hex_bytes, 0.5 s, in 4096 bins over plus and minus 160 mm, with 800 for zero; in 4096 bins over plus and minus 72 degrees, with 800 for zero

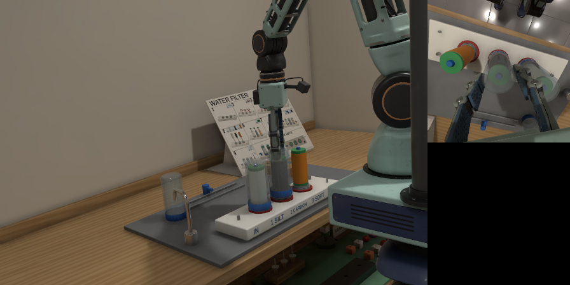R 135 316 1192, 0 100 0, -26 0 -97, 57. Base. Camera 1353, -2 22 97, 99 11 0

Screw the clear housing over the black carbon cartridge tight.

80580480580B8078137A8800800800
